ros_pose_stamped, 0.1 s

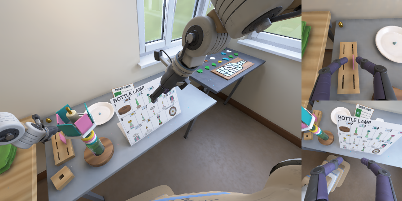R 380 -166 391, 38 17 -91, 42 -91 0, 46, tips 0 -31 146, 0 31 147. L 559 331 131, 59 17 -79, 28 -96 0, 19, tips 0 18 146, 0 -18 146. Base. Head -20 45. Camera 98 -27 678, 66 -24 -71, -34 -94 0
right_pose: {position: {x: 0.3797, y: -0.1661, z: 0.3905}, orientation: {x: -0.954, y: -0.210, z: -0.209, w: 0.046}}
right_gripper: {position: 0.0458}
right_thumb: {thumb_x: 0.0000, thumb_y: -0.0315, thumb_z: 0.1461}
right_index: {index_x: 0.0000, index_y: 0.0310, index_z: 0.1465}
left_pose: {position: {x: 0.5594, y: 0.3314, z: 0.1309}, orientation: {x: -0.937, y: -0.135, z: -0.320, w: 0.047}}
left_gripper: {position: 0.0191}
left_thumb: {thumb_x: 0.0000, thumb_y: 0.0181, thumb_z: 0.1457}
left_index: {index_x: 0.0000, index_y: -0.0175, index_z: 0.1460}
base: {forward: 0.0000, left: 0.0000, turn_left: 0.000}
head: {pan: -0.348, tilt: 0.784}

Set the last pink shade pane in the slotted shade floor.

right_pose: {position: {x: 0.3799, y: -0.1663, z: 0.3904}, orientation: {x: -0.954, y: -0.210, z: -0.209, w: 0.046}}
right_gripper: {position: 0.0459}
right_thumb: {thumb_x: 0.0000, thumb_y: -0.0313, thumb_z: 0.1461}
right_index: {index_x: 0.0000, index_y: 0.0318, index_z: 0.1464}
left_pose: {position: {x: 0.5599, y: 0.3297, z: 0.1172}, orientation: {x: -0.936, y: -0.133, z: -0.324, w: 0.045}}
left_gripper: {position: 0.0194}
left_thumb: {thumb_x: 0.0000, thumb_y: 0.0182, thumb_z: 0.1457}
left_index: {index_x: 0.0000, index_y: -0.0174, index_z: 0.1460}
head: {pan: -0.345, tilt: 0.784}
